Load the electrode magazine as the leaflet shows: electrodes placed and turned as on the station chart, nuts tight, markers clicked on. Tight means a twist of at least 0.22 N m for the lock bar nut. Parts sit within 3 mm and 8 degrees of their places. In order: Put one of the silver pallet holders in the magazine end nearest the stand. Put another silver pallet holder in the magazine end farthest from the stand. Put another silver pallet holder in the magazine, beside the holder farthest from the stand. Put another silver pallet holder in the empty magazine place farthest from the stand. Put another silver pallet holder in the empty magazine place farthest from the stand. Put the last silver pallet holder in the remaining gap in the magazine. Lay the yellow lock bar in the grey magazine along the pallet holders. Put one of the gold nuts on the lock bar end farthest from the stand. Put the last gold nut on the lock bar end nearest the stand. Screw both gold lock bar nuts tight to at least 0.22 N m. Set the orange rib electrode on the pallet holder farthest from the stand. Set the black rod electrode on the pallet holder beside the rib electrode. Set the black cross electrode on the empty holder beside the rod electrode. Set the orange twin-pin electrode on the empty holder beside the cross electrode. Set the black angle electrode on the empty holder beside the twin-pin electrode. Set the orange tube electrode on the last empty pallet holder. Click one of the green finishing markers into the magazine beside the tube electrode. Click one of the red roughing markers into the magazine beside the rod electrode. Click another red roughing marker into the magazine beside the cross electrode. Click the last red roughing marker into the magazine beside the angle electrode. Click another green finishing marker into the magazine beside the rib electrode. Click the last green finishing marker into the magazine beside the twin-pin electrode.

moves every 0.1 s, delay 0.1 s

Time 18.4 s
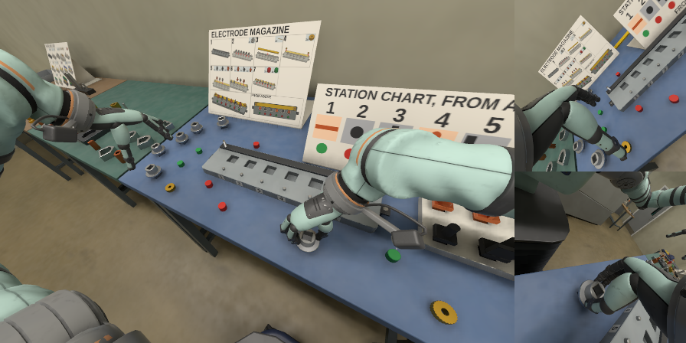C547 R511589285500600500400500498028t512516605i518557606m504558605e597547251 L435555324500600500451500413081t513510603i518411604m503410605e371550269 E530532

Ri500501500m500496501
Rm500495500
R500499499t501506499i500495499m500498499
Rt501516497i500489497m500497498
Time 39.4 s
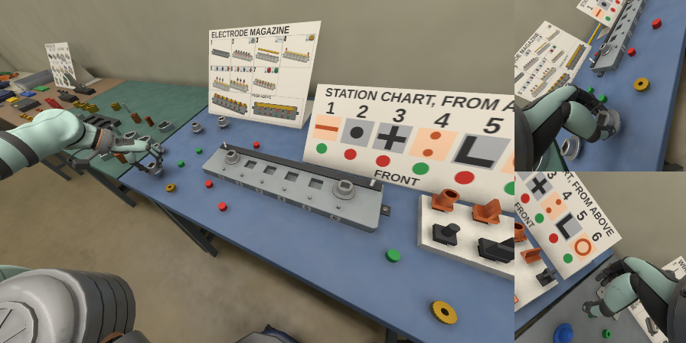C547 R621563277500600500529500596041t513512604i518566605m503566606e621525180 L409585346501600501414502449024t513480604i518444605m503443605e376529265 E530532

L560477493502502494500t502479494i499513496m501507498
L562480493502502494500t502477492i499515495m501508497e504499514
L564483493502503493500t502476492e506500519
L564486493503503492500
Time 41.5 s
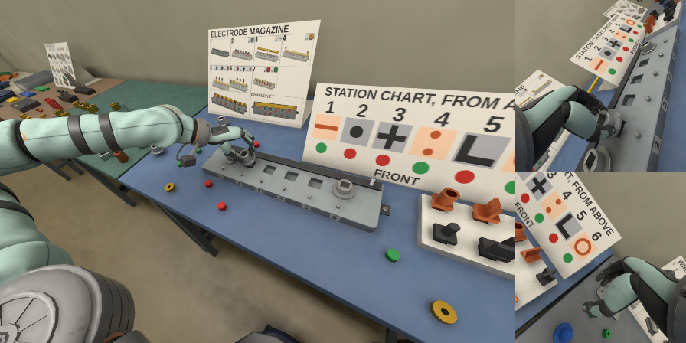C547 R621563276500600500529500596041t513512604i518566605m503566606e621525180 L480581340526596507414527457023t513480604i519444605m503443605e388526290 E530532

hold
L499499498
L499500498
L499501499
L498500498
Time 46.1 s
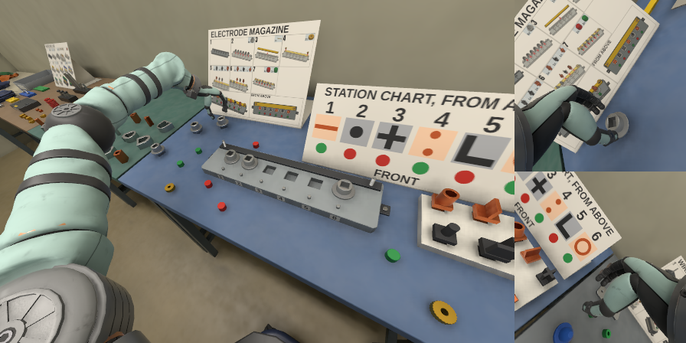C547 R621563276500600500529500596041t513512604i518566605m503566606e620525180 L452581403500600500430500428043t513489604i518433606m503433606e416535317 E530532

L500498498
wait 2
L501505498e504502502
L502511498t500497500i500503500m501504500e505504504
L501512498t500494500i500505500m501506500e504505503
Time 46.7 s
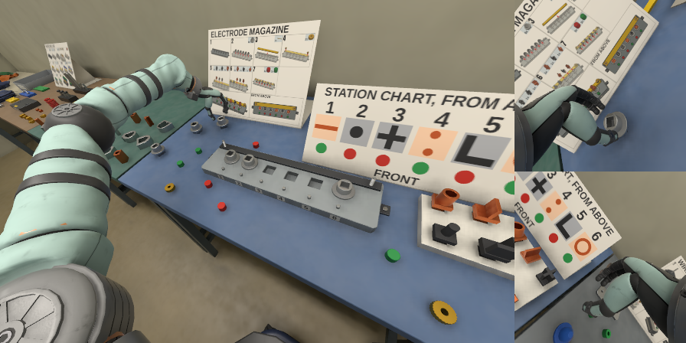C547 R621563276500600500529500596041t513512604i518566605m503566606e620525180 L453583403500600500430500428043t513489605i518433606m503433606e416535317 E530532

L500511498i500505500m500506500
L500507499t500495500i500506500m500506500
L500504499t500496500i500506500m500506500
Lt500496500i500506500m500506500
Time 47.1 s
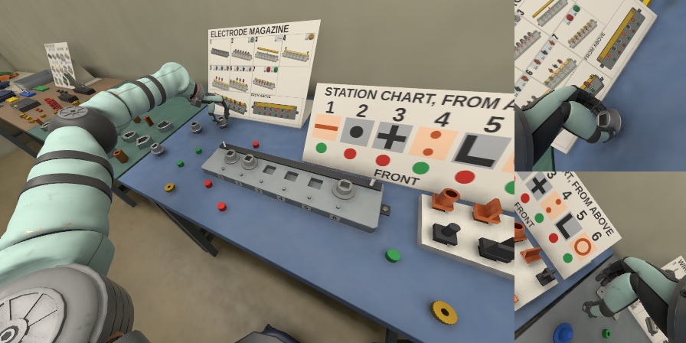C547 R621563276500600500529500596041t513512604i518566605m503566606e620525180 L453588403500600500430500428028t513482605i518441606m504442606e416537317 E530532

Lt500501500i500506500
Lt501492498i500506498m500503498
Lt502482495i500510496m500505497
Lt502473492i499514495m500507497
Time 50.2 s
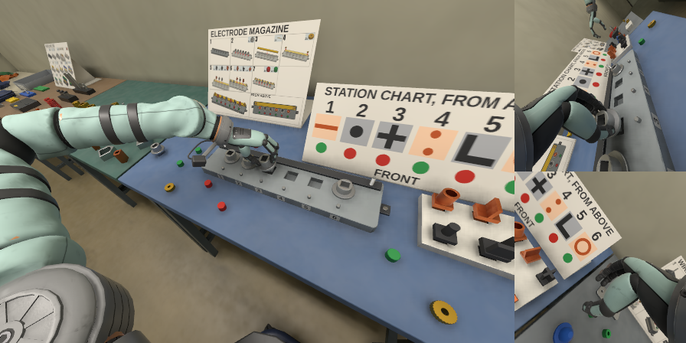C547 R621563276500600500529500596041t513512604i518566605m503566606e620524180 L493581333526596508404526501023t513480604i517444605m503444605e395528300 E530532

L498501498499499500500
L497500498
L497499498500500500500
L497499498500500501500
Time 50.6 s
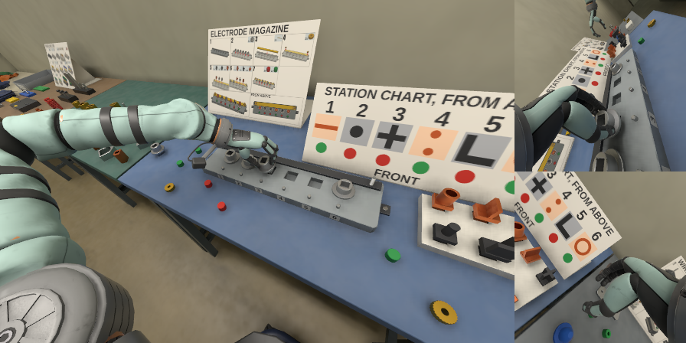C547 R621563276500600500529500596041t513512604i518566605m503566606e620524180 L492582332526596507404526500023t513480604i517444605m503443605e395528300 E530532

L499500499499500503500
L500501499499500505500
L502502500498500507500
L503502501497500509500
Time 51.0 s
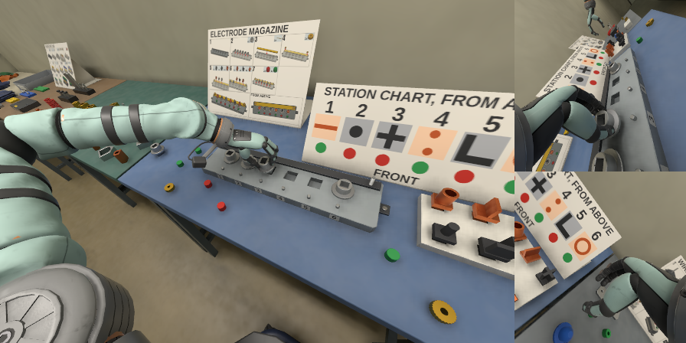C547 R621563276500600500529500596041t513512604i518566605m503566606e620524180 L493583332521598506402521499023t512479604i517444605m503443605e396528302 E530532

L503502501498500510500
L504502500498500510500
L503502500497500509500
L502502500498500508500
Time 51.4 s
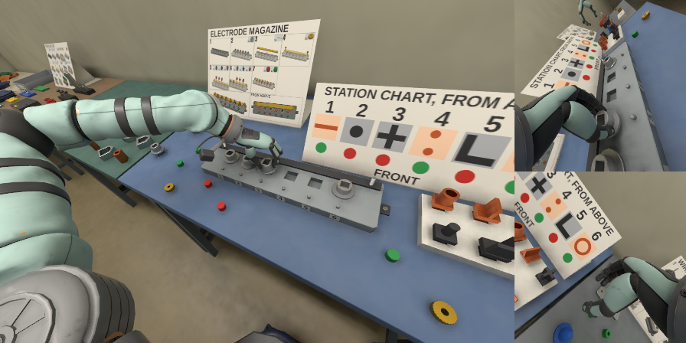C547 R621563276500600500529500596041t513512604i518566605m503566606e620524180 L494585333507600502400507499023t512479604i517444605m503443606e402528307 E530532

L502502500499500506500
hold
hold
L499497499t501482495i500511497m501508497
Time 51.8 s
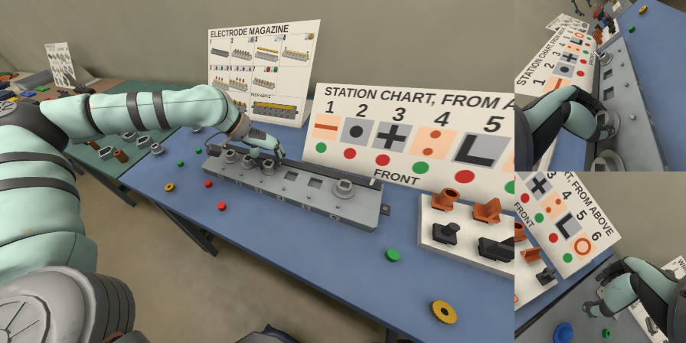C547 R621563276500600500529500596041t513512604i518566605m503566606e620524180 L495586333500600500400500499023t512479604i517444605m503443605e405528308 E530532

Lt500493499i500504499m500503499
L500497499t500501500i500499500m500499500
Lt500501500m500499500
L499497499t500501500i500498500m500498500
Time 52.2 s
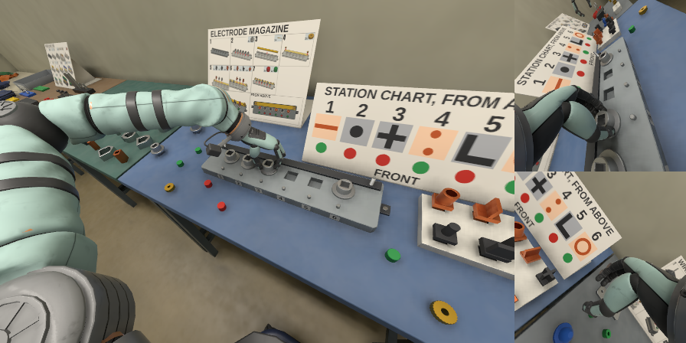C547 R621563276500600500529500596041t513512604i518566605m503566606e620524180 L495586333500600500400500499027t512482604i518443605m503442606e405527308 E530532

L499495500t500501500i500498500m500498500
L498487501500499500500t500504500i500495500m500494500
L494478504500497500500t500502500i500497500m500497500
L481476517500490500500t500506500i500493500m500494500
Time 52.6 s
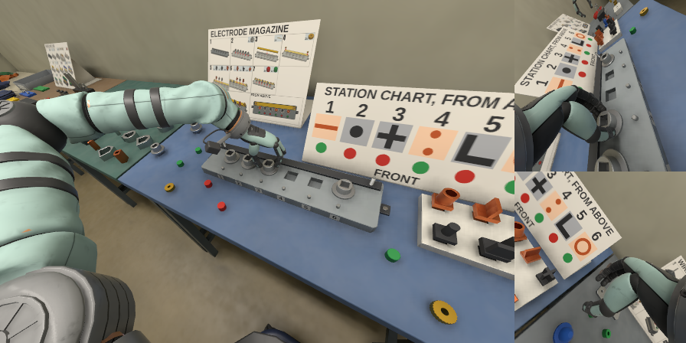C547 R621563276500600500529500596041t513512604i518566605m503566606e620524180 L494582333500600500400500498033t512484604i518439605m503438606e403526307 E530532

L468478530500482500500i500495500
L460484537500478500500
L457490540500477500500t501501500m501499499
L457494542500476501500
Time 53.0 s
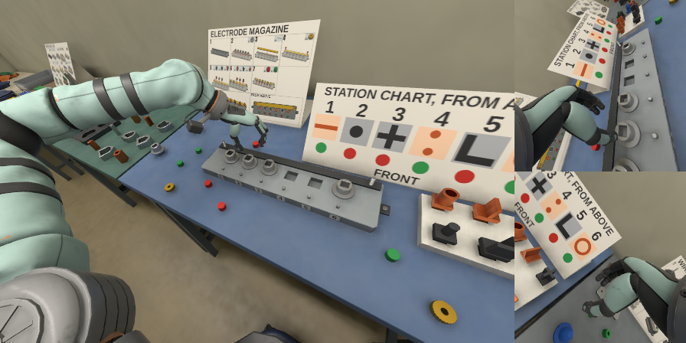C547 R621562276500600500529500596041t513512604i518566605m503566606e620524180 L480574347501600500404501471043t512489604i518433605m503433606e396525300 E530532

L456496542500476501500
L456499542501476501500
L456500542501475501500
L457501541501475500500
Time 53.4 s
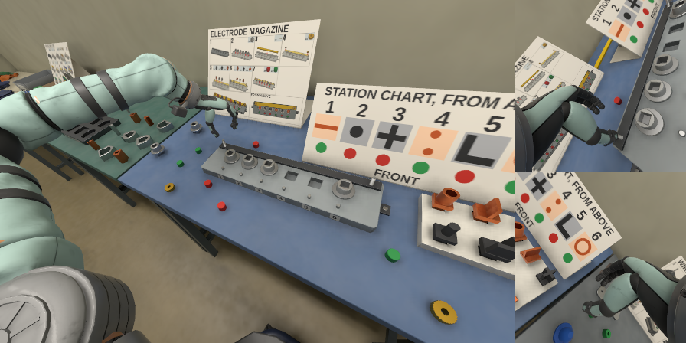C547 R621563276500600500529500596041t513512604i518566605m503566606e620524180 L463573364500600499418500443043t513489604i518433605m504433605e394526298 E530532

L456503541501476500500e505501506
L456505542501476501500e509501510
L457506542501476501500e512503513
L460508539501477501500e514505515
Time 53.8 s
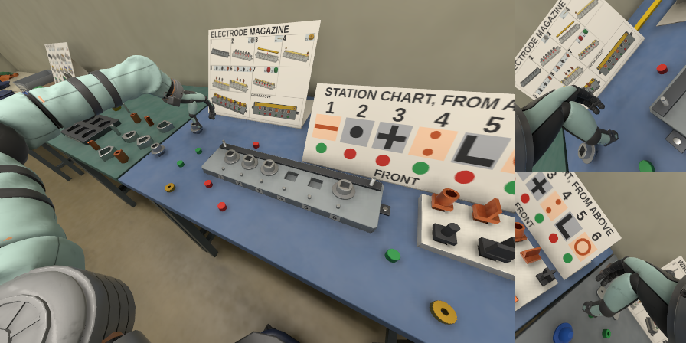C547 R621563276500600500529500596041t513512604i518566605m503566606e620525180 L445575383501600499444500417043t513488604i518433605m504433605e395526300 E530532

L464509535501479501500
L473510526501484501500
L483510516501490501500
L492506507
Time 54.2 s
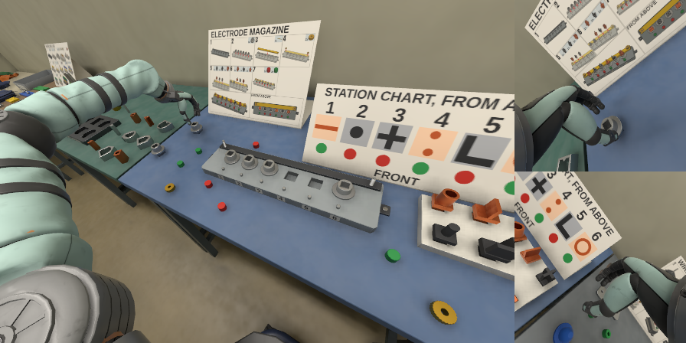C547 R621563276500600500529500596041t513512604i518566605m503566606e620525180 L429579398501600499472499404043t513488604i518433605m504433605e401529305 E530532

L498501502502498501500
L500499499501499501500
hold
hold
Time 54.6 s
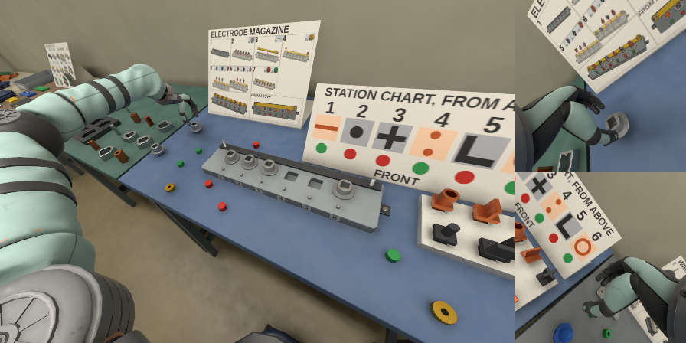C547 R621563276500600500529500596041t513512604i518566605m503566606e620525180 L427581400500600500476500403043t513488604i518433605m504433605e402530307 E530532

L501505499
L501511498t500497500i500503500m500502500
L500512498t500495500i500505500m500504500
L500510498t500495500m500504500
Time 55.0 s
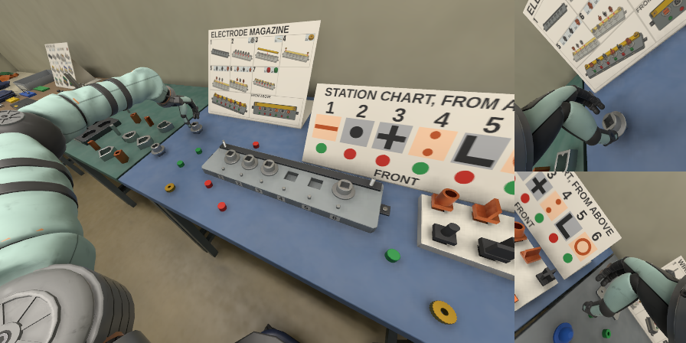C547 R621563276500600500529500596041t513512604i518566605m503566606e620525180 L427585400500600500476500403040t513487605i518435605m504434605e402531307 E530532

L500508499t500495500i500504500m500504500
L500504499t500496500i500504500m500504500
Lt500496500i500504500m500504500
L500499498t500496500i500504500m500504500
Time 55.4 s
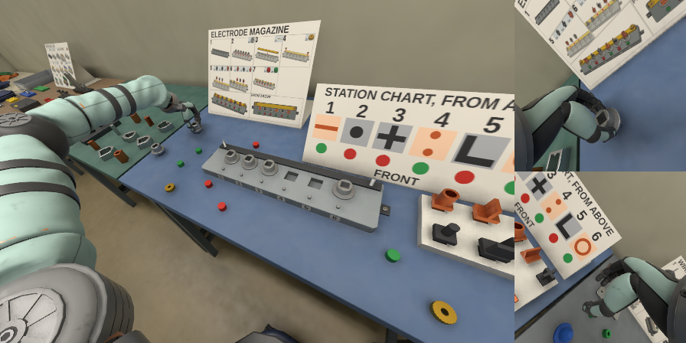C547 R621563276500600500529500596041t513512604i518566605m503566606e620525180 L427588400500600500476500403030t513482605i518439605m504439605e402532307 E530532

Lt500496500i500499500m500504500
Lt500496499i500503500m500501500
Lt501487497i499509498m500503499
Lt501480494i499514496m500506498
hold
Lt501480494i500514496m500508498
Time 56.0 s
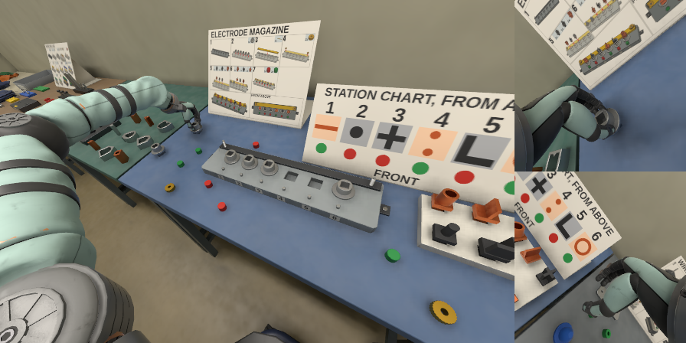C547 R621563276500600500529500596041t513512604i518566605m503566606e620525180 L427589400500600500476500403024t513478604i517442605m503441605e402532307 E530532

L500496498t501484495i500511497m500507498
L503486496501503500500
L509474491501506500500
L522467478502513501500t501481495i499512497
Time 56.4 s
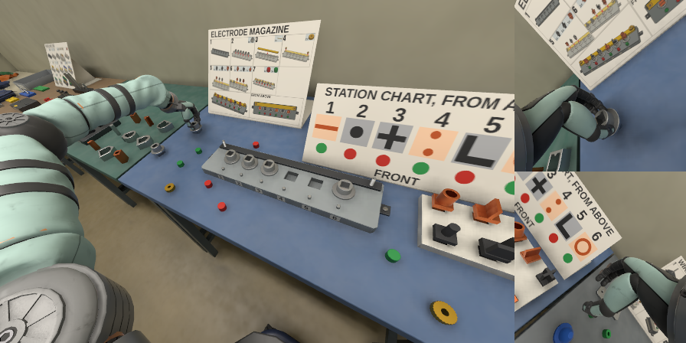C547 R621563276500600500529500596041t513512604i518566605m503566606e620524180 L427587399500600500474500403024t513478604i518443605m503442605e401531306 E530532

L534466466503521501500t502479493i499514496m501508497
L540471460504526501500t502477492i499515495m501509497
L543478458504527500500
L545484456504528500500
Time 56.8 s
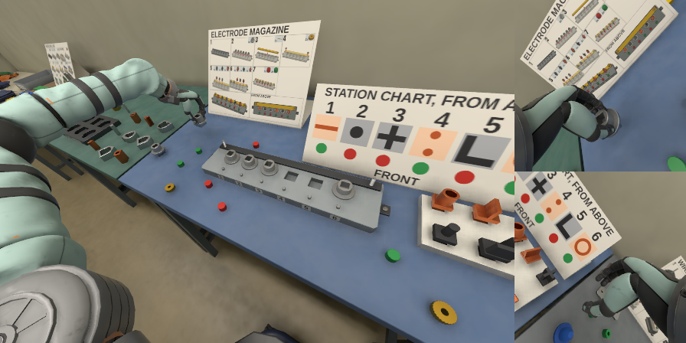C547 R621563276500600500529500596041t513512604i518566605m503566606e620525180 L443573385499600506444505417023t513478604i518443605m504442605e394526298 E530532

L545487456504529499500
L545489456503529499500
L545491455503529498500
L545494455503530497500
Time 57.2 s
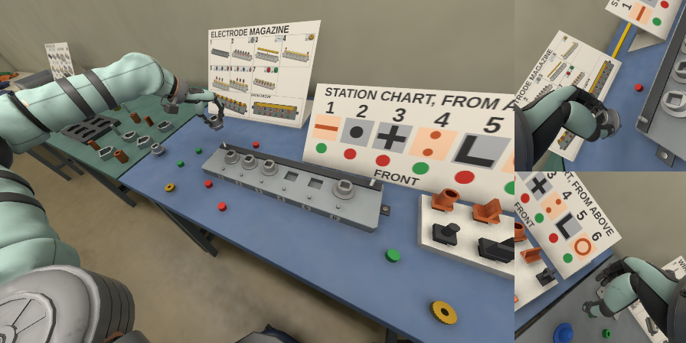C547 R621563276500600500529500596041t513512604i518566605m503566606e620525180 L463569366503599512415509448023t513478604i518443605m504442605e392525295 E530532

L545496456503530497500
L545498456503529497500e511498511
L545501456503529496500
L544504456502529496500
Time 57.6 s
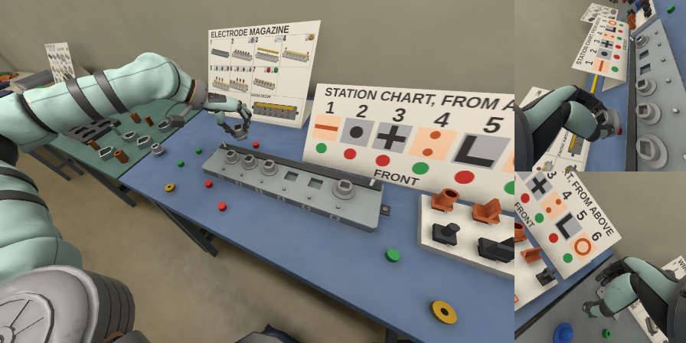C547 R621563276500600500529500596041t513512604i518566605m503566606e620524180 L482568347513598515402514490023t513478604i518443605m504442605e395525299 E530532

L543508457502529496500
L540514460502527496500
L535519465501523496500
L524520476500516497500e520507517
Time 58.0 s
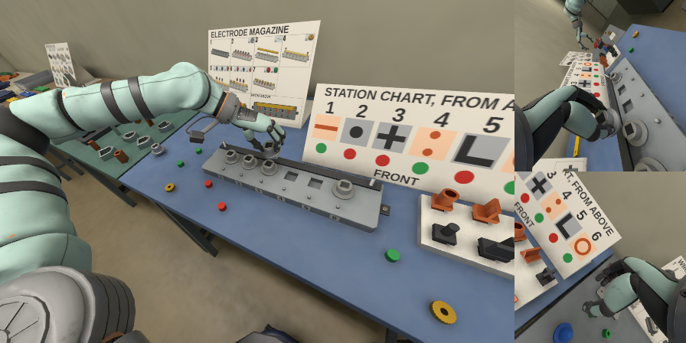C547 R621563276500600500529500596041t513512604i518566605m503566606e620525180 L501574330523597511407519531023t513478604i518443605m504442605e404528308 E530532

L512519487500508498500
L504511493500503499500
hold
hold
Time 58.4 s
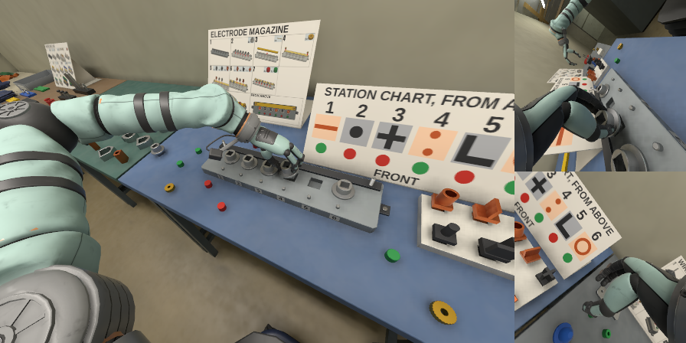C547 R621563276500600500529500596041t513512604i518566605m503566606e620524180 L506581325526596508411521541023t513478604i518443605m504442605e407529310 E530532

hold
hold
L500500499500499499500
L500502499499498499500
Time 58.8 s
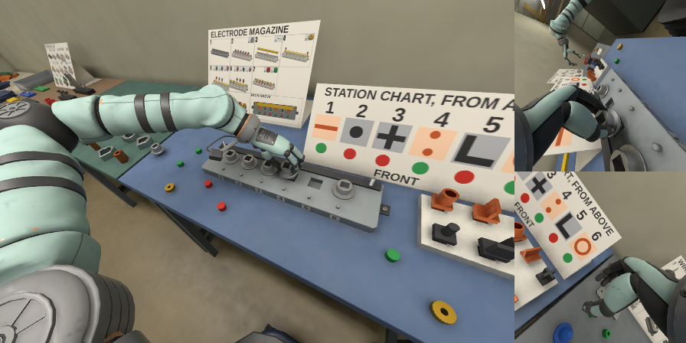C547 R621563276500600500529500596041t513512604i518566605m503566606e620524180 L506581325527596508411521540023t513478604i518443605m504442605e407529310 E530532

L498501499
L497499498500499500500
L497499498t503477492
L497499498500500501500
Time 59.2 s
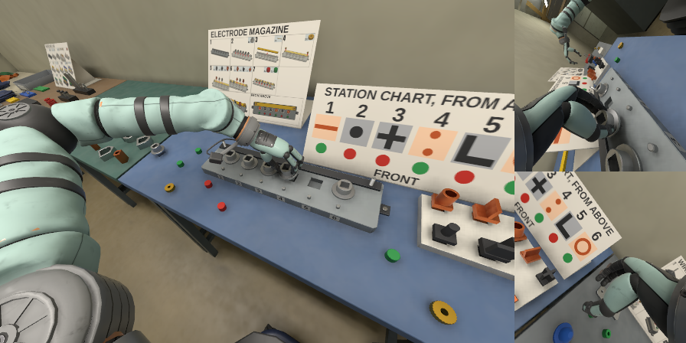C547 R621563276500600500529500596041t513512604i518566605m503566606e620524180 L505582325527596508410522539023t513478604i518443605m504442605e406529310 E530532

L499500499499500503500
L501502500499500506500
L502503501498500508500
L503504501497500509500
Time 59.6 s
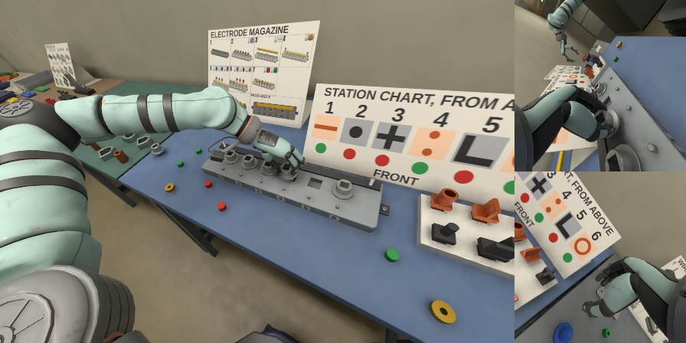C547 R621563276500600500529500596041t513512604i518566605m503566606e620525180 L506583325519598506409516538023t512478604i518443605m504441605e409529312 E530532

L503505501497500510500
L504502501497500510500
L503501500498500509500
L502502499499500508500
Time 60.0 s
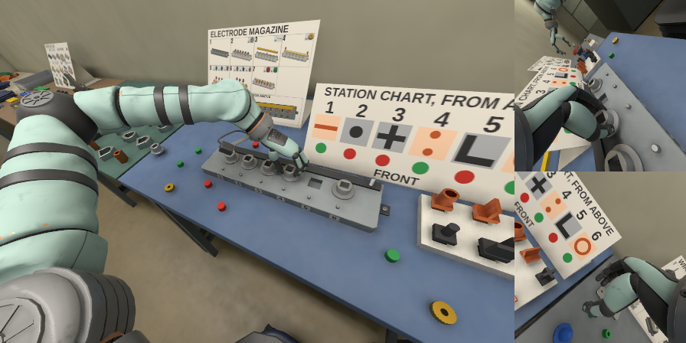C547 R621563276500600500529500596041t513512604i518566605m503566606e620524180 L507585325505600501408504538023t513478604i518443605m504441605e416528315 E530532

L501501499499500505500
hold
L499498499500500501500
hold
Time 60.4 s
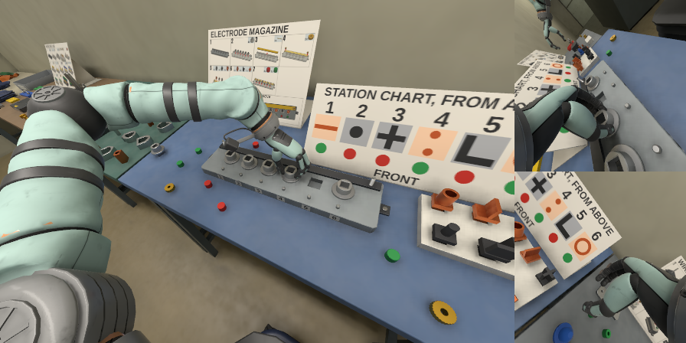C547 R621563276500600500529500596041t513512604i518566605m503566606e620524180 L508586325500600500408500538023t513478604i518443605m504441605e418527316 E530532

Lt504478493i499514496
Lt502489497i499507498m500505498
L499497499t499500500i500499500m500499500
L499496499t500501500
Lt500501500i500499500m500498500
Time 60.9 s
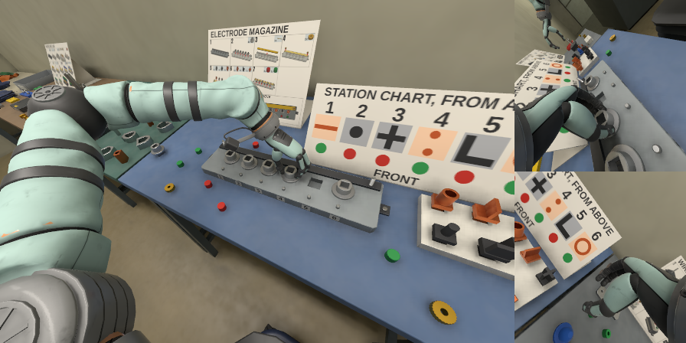C547 R621563276500600500529500596041t513512604i518566605m503566606e620524180 L507586325500600500408500538027t513480605i518441605m504440605e418527316 E530532

Lt500502500i500498500m500498500
Lt500503500i500497500m500497500
L498491500500499500500t500508500i500493500m500494500
L496481501t500503500i500498500m500499500
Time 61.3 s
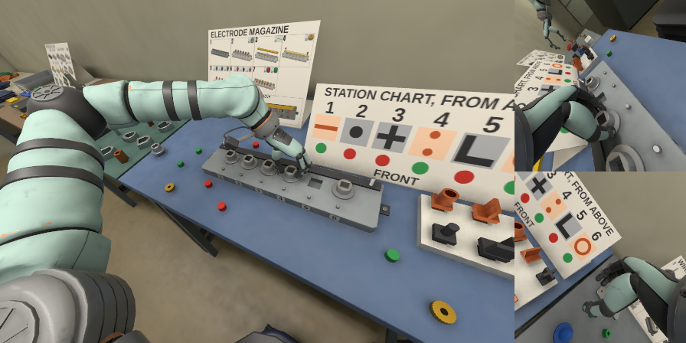C547 R621563276500600500529500596041t513512604i518566605m503566606e620524180 L507584325499600500407500538034t513483605i518437605m504436605e418527316 E530532

L484477506500494499500t500505500i500496500m500497500
L466478513500487499500
L453483518500483500500
L447488522500481501500
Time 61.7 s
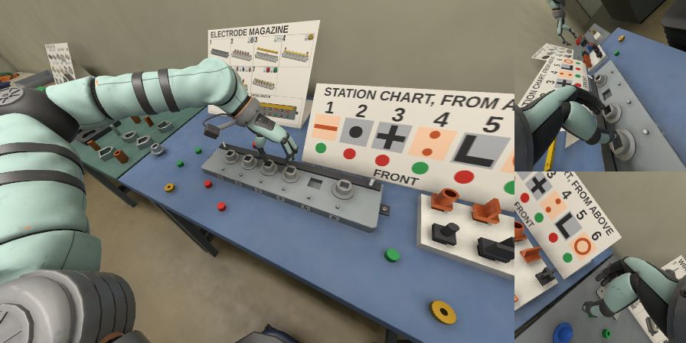C547 R621563276500600500529500596041t513512604i518566605m503566606e620524180 L497576330501600500403500525041t513487605i518434605m503433605e410525311 E530532

L445492523500480501500
L445494523500479500500
L445496523500479500500
L444497523500479501500
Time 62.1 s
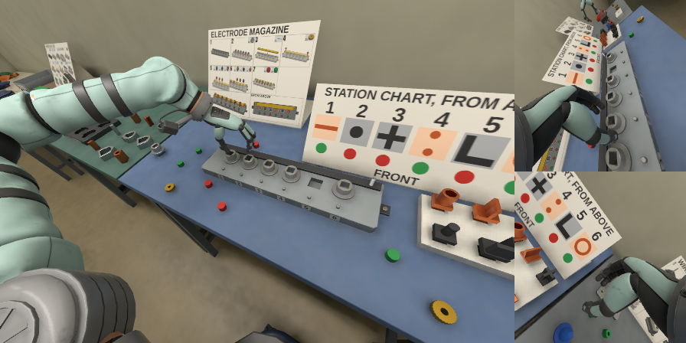C547 R621563276500600500529500596041t513512604i518566605m503566606e620525180 L471573342501600500400501490042t513488605i518434605m503433605e391525294 E530532

L444498523500479501500
L445499524500479501500
L445500524500479501500e489504484
L445501523500479501500
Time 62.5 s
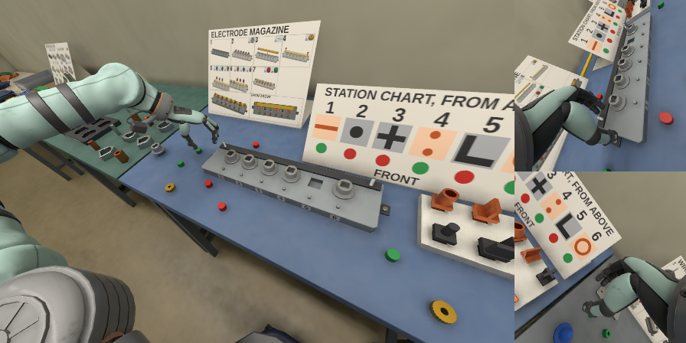C547 R621563276500600500529500596041t513512604i518566605m503566606e621525180 L449573351500600500407500463042t513488605i518434605m503433605e385525286 E530532

L445502523500479500500
L445503523500480501500
L446503523501480501500
L446504523501479501500
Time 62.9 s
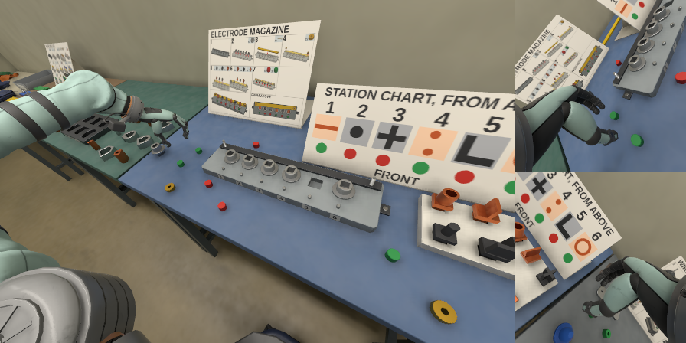C547 R621563276500600500529500596041t513512604i518566605m503566606e621525180 L422575363501600499426500433042t513488605i518434605m504433605e381526279 E530532

L448506522501480501500
L451508521500481501500
L460509517501485501500
L473510511501489501500
